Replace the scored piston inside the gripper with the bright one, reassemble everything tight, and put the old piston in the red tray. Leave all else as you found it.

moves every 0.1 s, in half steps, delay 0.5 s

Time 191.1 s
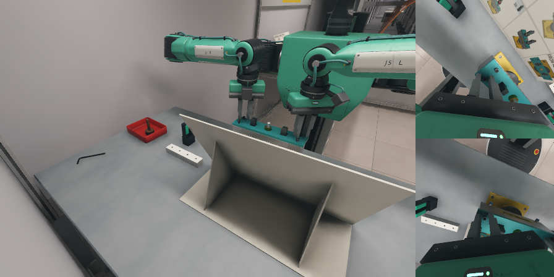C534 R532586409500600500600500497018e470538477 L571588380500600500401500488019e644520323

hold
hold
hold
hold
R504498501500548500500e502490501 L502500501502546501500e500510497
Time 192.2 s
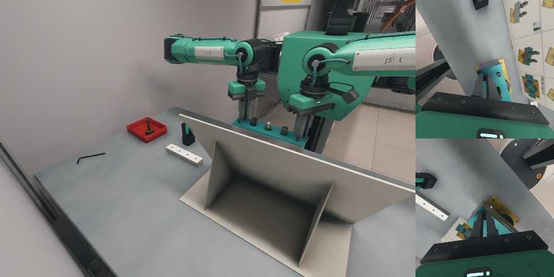C534 R532586409500600500599500516009e470539477 L572588379501600500405501470009e644518323

R503498502500614500500e504482501 L503500502500616500500
R503498502502616501500 L503500502500616500500
R503498502502616501500 L503500502500614500500
R503498502502614501500e503484500 L503500502500614500500e496524495
R503498502502614501500 L503500502500616500500
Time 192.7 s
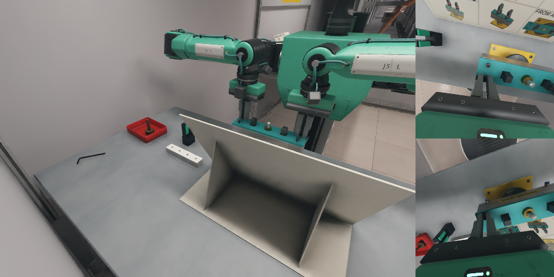C534 R532586409500600500563500423009e471535478 L572588379500600500426500567009e644526321

R503500502502616501500e504480501 L503500502500616500500
R503500502500616500500 L503500502498616499500
R503500502499614502500 L503500502500614500500e497520498
R502500504502614501500 L502500501500614500500
R502500504502616501500e504480501 L503500502500616500500
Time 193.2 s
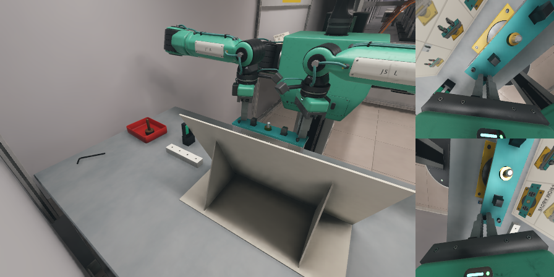C534 R532586409500600500465500406009e472531478 L571588379500600500521500598009e643532319

R505500504500616500500 L503500502500616500500
R505500504500616500500 L503500502500616500500e500516497
R505500504500614500500 L503500502500614500500
R505500504502614501500e506480499 L503500502499614502500
R505500504502614501500 L503500502500616500500
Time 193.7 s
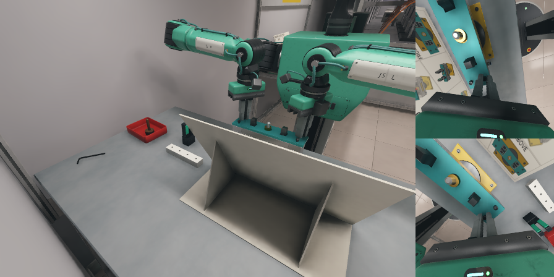C534 R532587409500600500401500484009e473526479 L571588379500600500595500531009e642538319

R505500504500614500500 L503500502500614500500
R505500504500616500500e507480500 L503502502500616500500e498518499
R505500504500616500500 L503502502500616500500
R505500504500606500500 L503502502500608500500
R505500504500568500500e506486499 L503502502500568500500
